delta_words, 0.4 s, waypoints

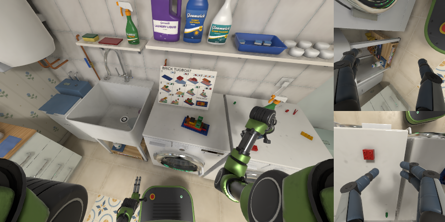R 500 651 307, -2 100 0, -100 -2 8, 46, tips 0 -32 145, 12 31 146, -12 31 146. L -220 1083 96, 0 69 72, 0 72 -69, 126, tips 0 75 145, 12 -74 147, -12 -74 147. Base. Head 0 52. Camera 1595, 0 78 62, 100 0 0

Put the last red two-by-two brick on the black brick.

R right 64 down 25 near 31 tipnear 1 cw 9 tipright 1 open 1t500500500i500500500m500500500 L right 0 B500500500
